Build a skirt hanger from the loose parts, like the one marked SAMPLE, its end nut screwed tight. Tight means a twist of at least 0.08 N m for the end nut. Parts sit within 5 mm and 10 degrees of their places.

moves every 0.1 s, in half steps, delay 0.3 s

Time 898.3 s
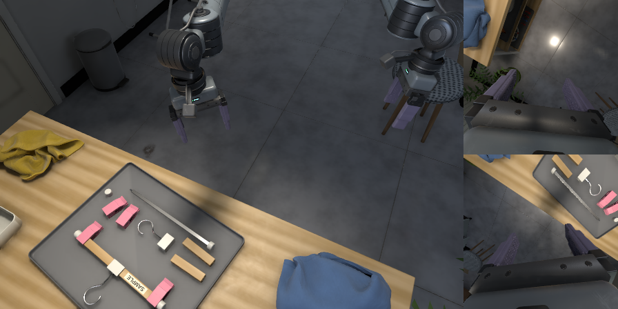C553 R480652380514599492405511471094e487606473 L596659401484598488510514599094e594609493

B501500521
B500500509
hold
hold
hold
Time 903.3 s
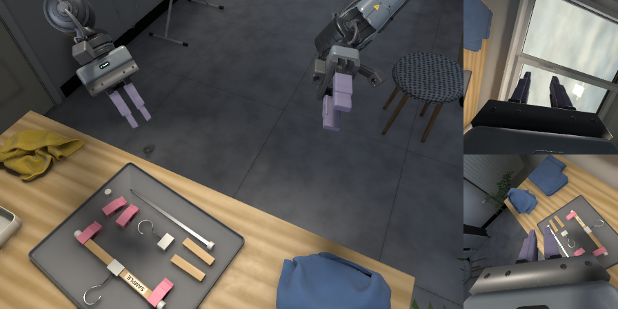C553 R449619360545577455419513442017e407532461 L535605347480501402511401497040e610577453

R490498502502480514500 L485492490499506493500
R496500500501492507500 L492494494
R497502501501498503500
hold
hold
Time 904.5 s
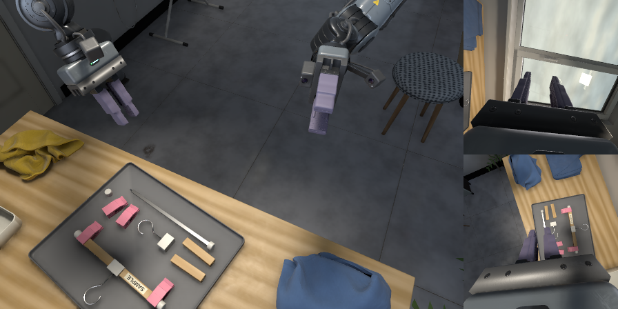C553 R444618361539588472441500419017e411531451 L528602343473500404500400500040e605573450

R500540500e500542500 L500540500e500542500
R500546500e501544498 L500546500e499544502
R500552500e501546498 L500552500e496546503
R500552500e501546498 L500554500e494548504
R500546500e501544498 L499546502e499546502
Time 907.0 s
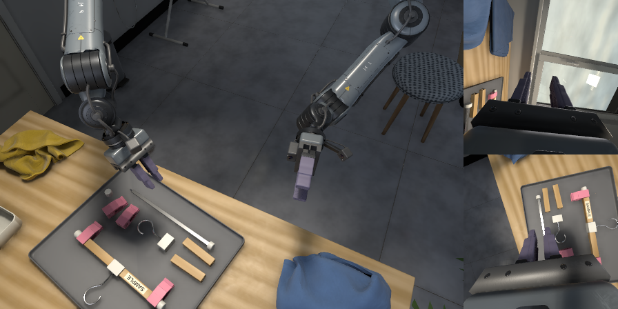C553 R444674361539588472441500419017e412586451 L528659343473500404500400500040e604629450

R500542500e501540498 L500540500e500540500
R500540500e501540498 L500540500e500540500
R500538500e500540500 L500538500e502540501
R500538500e500540500 L500538500e500540500
R500536500e500538500 L500538500e503538499
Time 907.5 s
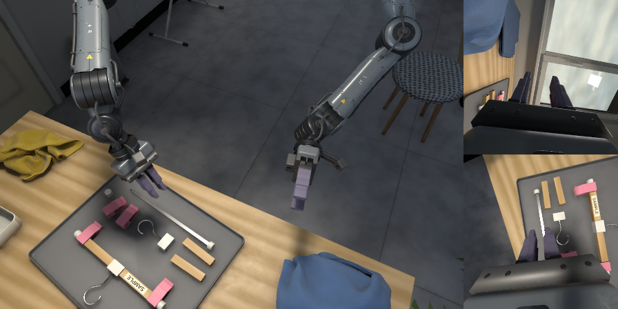C553 R444686361539588472441500419017e412597451 L528670343473500404500400500040e604640450

R500540500e500540500 L500542500e500540500
R500542500e500542500 L500540500e500540500
R500540500e500540500 L500540500e500540500
R500536500e500538500 L500536500e503540499
R500532500e499538502 L500532500e505538498
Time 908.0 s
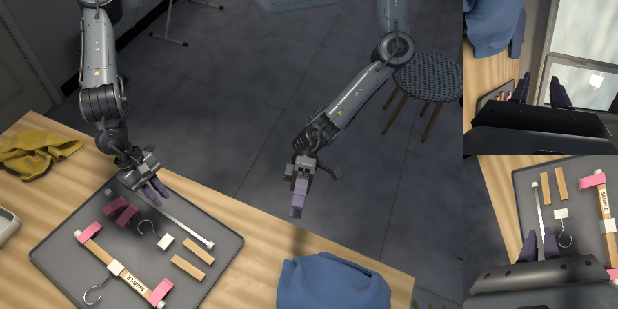C553 R444696361539588472441500419017e412608451 L528681343473500404500400500040e604651450

R500528500e499536502 L500526500e506532496
R500520500e500526500 L500522500e504524497
R500514500e500514500 L500514500e500514500
Re501506498 L500506500e500506500
L500504500
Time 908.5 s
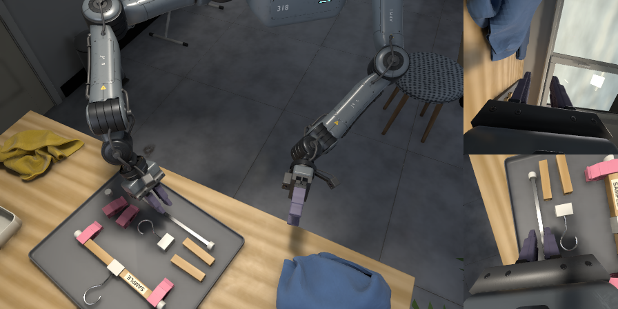C553 R444706361539588472441500419017e411619451 L528690343473500404500400500040e605662450

hold
hold
R506516496
R510530494
R513538493
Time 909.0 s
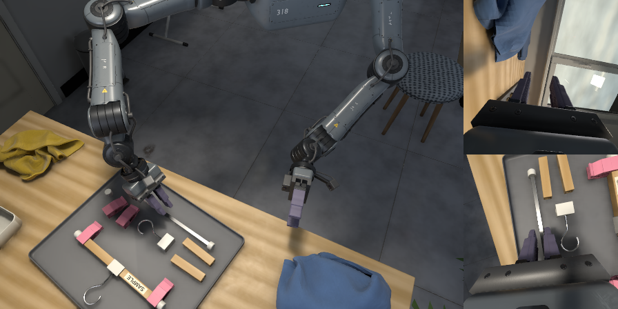C553 R444708361539588472441500419017e411621451 L528692343473500404500400500040e605664450

R510542494
R506538496
R503530499
R500518500
R500506500
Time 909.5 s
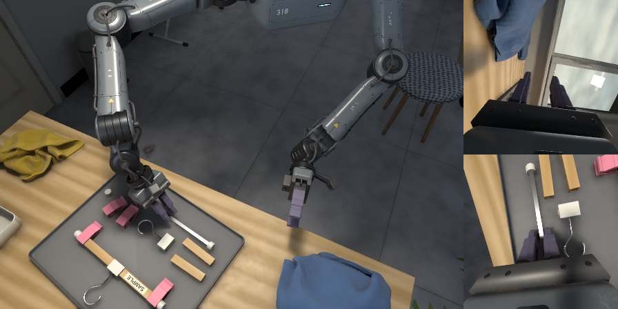C553 R447715359539588472441500419017e413623448 L528692343473500404500400500040e605664450

R500506500501500503483
hold
hold
R500506500500500500500
hold
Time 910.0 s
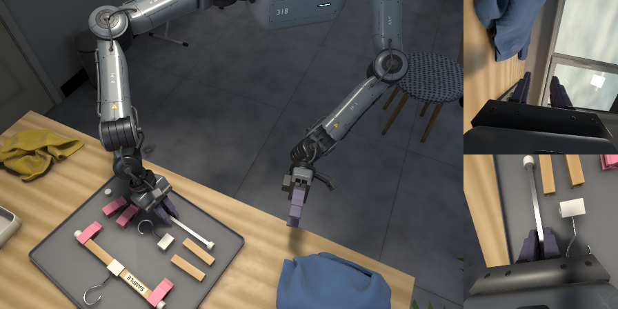C553 R447719359539588472441500419017e414624447 L528692343473500404500400500040e605664450

hold
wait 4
R502490501
R504472500500498500500
R519444494500494500500
R538428488500490500500
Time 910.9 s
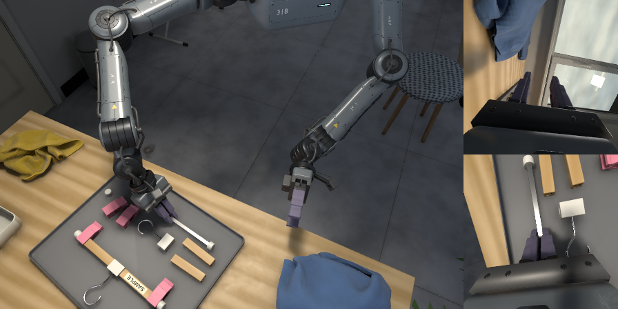C553 R447719359538588472441500419010e414624447 L528692343473500404500400500040e605664450

R564436479500484500500
R587452474502480501500
R596462474501478503500
R597464472501476503500
R591464474502476501500
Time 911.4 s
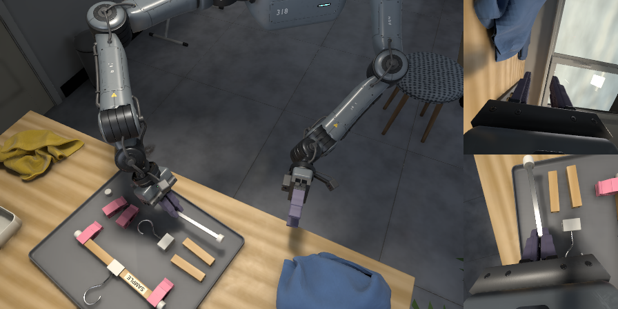C553 R455705357540588475448500415010e415621445 L528692343473500404500400500040e605664450

R586466476500478500500e550478449
R569472479500482500500
R550480485500488500500
R526490493500494500500
R510496498
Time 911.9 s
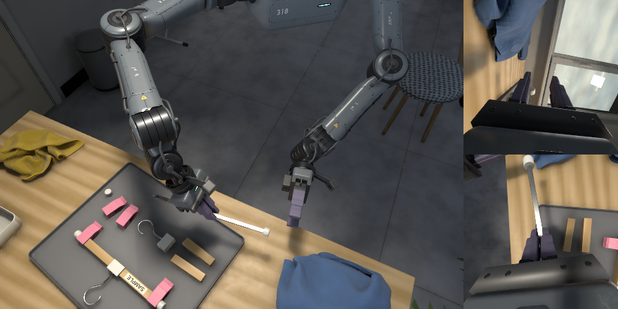C553 R481696350543589485467500406010e429617430 L528692343473500404500400500040e605664450

hold
hold
hold
L492500489
L481500479
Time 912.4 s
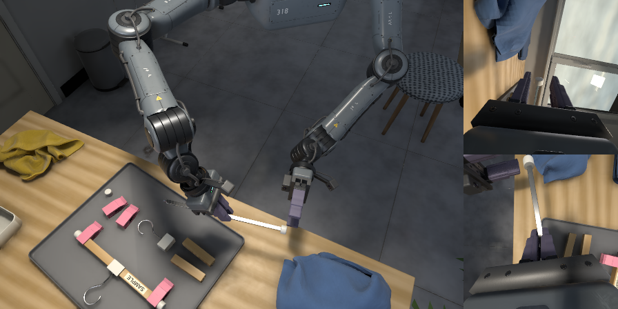C553 R488693348544589488473500404010e434615426 L528692343473500404500400500040e605664450

R498498499 L475500470
L476500463501500498500
L481500466
L488500474
L496500487
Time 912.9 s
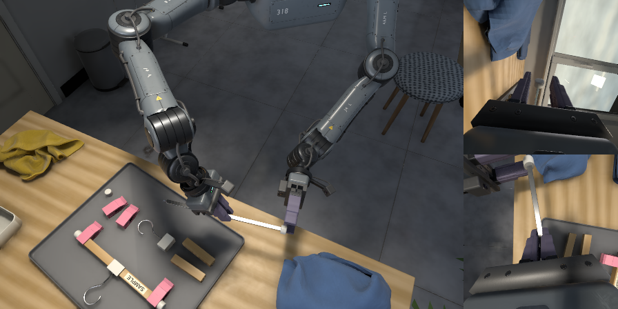C553 R488693348544589488473500404010e434615426 L524692338473500404500400500040e598663450

hold
L503500499
L503500499500500500460
hold
hold
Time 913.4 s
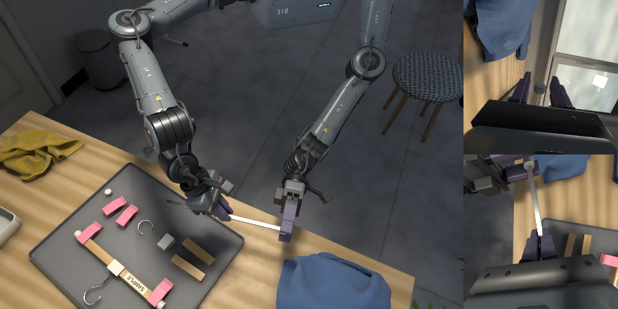C553 R488693348544589488473500404010e434615426 L522692333473500404499400500040e589662450

hold
hold
hold
hold
hold
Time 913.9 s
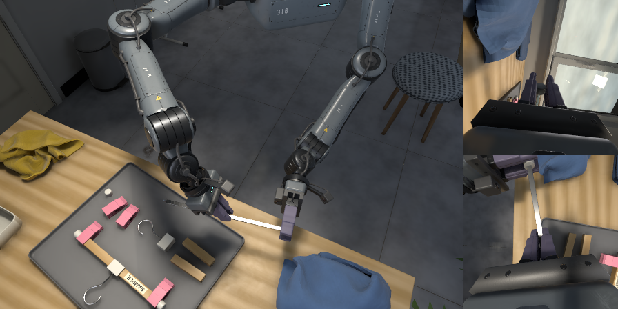C553 R488693348544589488473500404010e434615426 L522692333473500404499400500020e589662450

R500500500500500500517
hold
hold
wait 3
R500492500
R500478500
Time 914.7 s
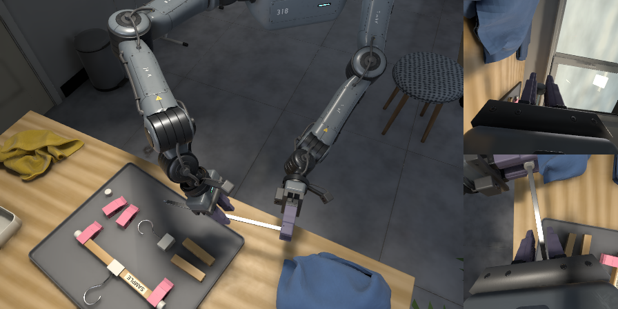C553 R488693348544589488473500404027e434615426 L522693333473500404498400500020e589662450

R490460497500500500540
R475446496500502500540
R450456493500504500540 L505500498
R423488488500506500540 L515500496
R408514487501508498540 L532500494501500503500
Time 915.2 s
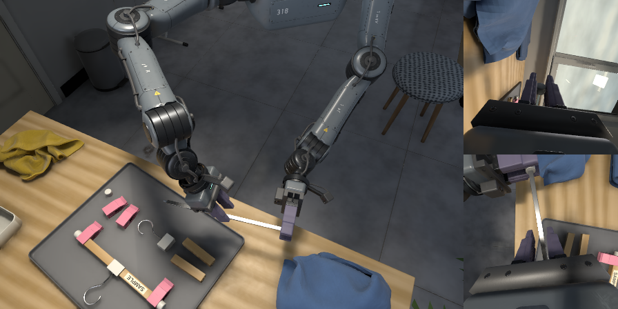C553 R487688348544589488473500404027e433613426 L522692333473500404499400500020e589662450

R405524488499508497540 L549500491
R404526490498508499532 L564500488
R405526493500508500500 L572500487
R404526499500510500500 L574500486501500503500
R406530509498510499500 L575498484
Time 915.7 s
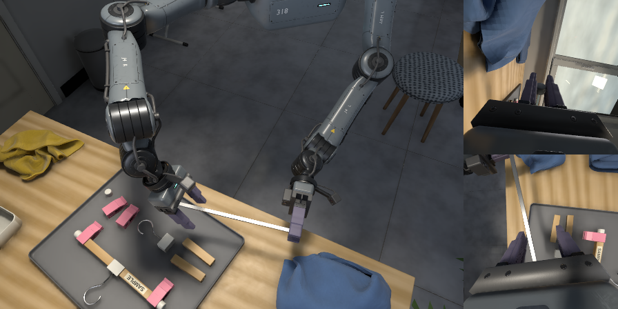C553 R467685345544589485467500406068e429612429 L529693332473501404499400500020e596662449

R407534520498510499500 L572498487e551492496
R412536528499508497500 L566502488499500502500e543492499
R417538537499508497500 L554502491
R421538546500508500500 L538500492
R428538551500508500500 L521498495501500503500
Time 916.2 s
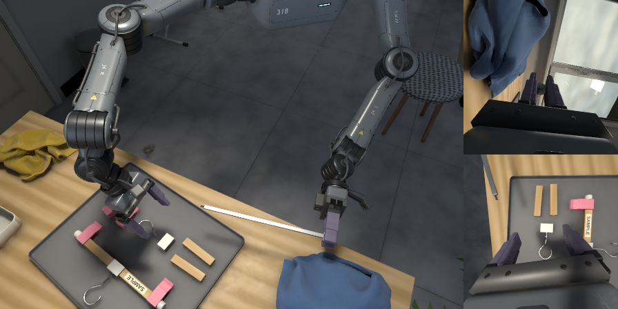C553 R441693346543588480459500409086e426616433 L549692328473501404500400499020e612661448

R429538552498508499500
R439532546498508499500
R454524533
R472514520500502500500
R487508507500502500500
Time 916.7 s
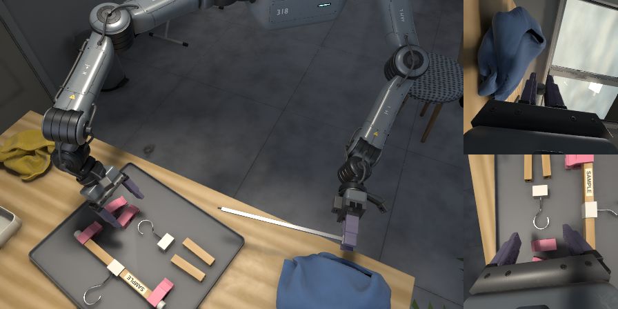C553 R419704359543587476452500412086e416620443 L558693326472500404501400499020e617660448

R496504503
hold
hold
hold
R506510492
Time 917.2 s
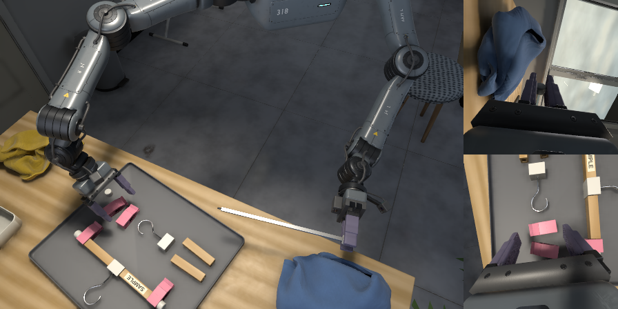C553 R412708364543587475450500413086e414621447 L558693326473500404501400499020e617660448

R513522487
R518532487
R518538487
R512536490500498500500
R504528496
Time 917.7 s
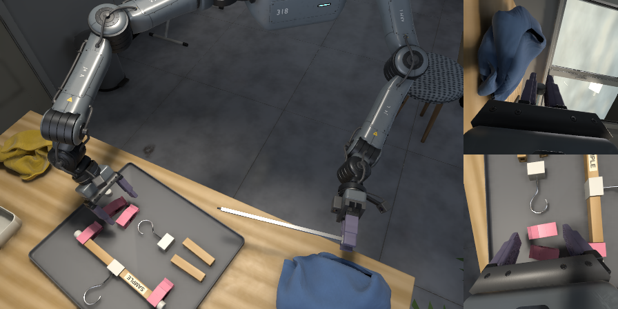C553 R414711362542587475450500413086e415622446 L558693326473500404501400499020e617660448

R501516498500500500500
hold
hold
R500498500500500500460
R500498500500500500460
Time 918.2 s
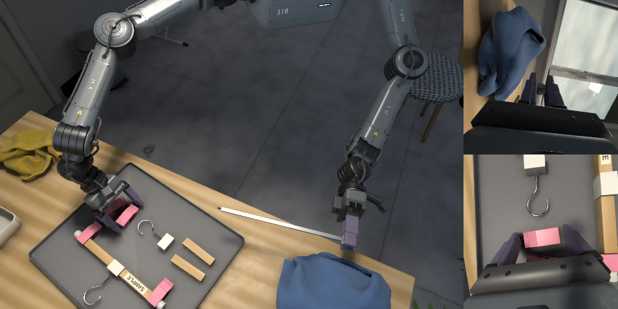C553 R416718360543587476451500413086e418626442 L558693326473500404501400499020e617660448

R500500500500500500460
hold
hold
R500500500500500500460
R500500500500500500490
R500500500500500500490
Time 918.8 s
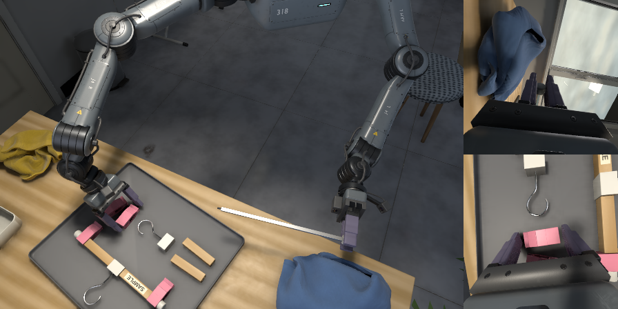C553 R416718361543587476451500413074e418626442 L558693326473500404501400499020e617660448

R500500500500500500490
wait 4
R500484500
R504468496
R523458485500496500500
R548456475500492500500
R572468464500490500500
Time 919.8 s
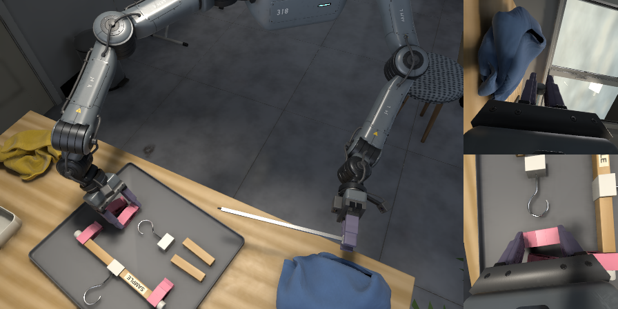C553 R417716360543587475450500413066e417626443 L558693326473500404501400499020e617660448

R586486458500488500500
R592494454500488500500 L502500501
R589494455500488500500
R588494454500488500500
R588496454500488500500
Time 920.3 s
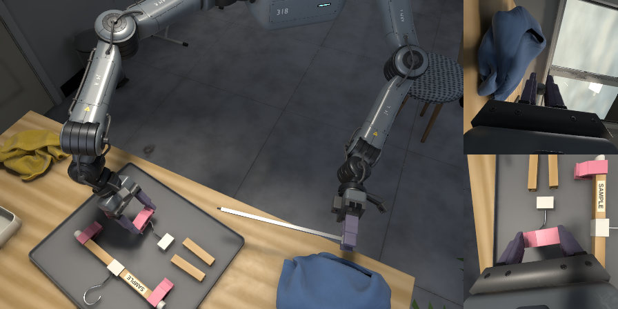C553 R434708352545587479458500409066e421622438 L558693326473500404501400499020e617660448

R587496456500488500500
R583494459500488500500
R566494466500490500500
R546496476500494500500
R524498487500496500500
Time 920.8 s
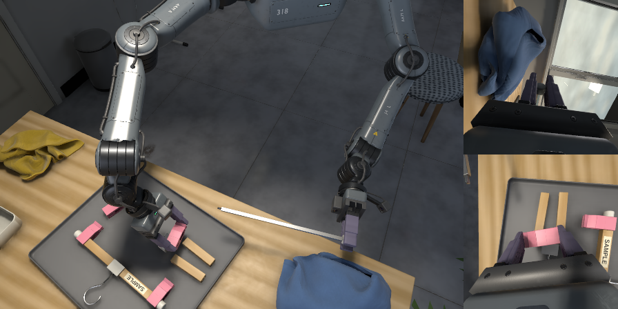C553 R458707340547587485469500405066e436623424 L558693326473500404501400500020e617660448

hold
R500500500
hold
hold
R504494513
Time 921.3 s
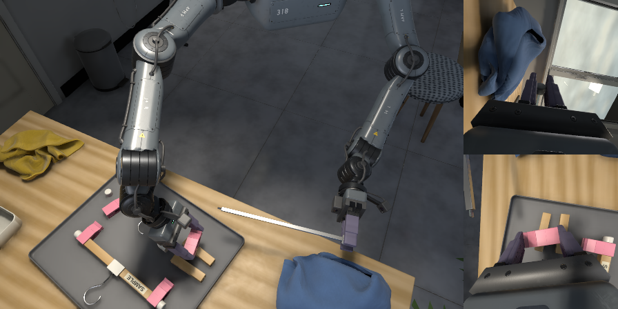C553 R466706335547587487473500404066e446623418 L558693326473500404501400499020e617660448

R509484531
R512468555
R519456574e410470569
R526452578501500503500e425474565
R533458572e444484553
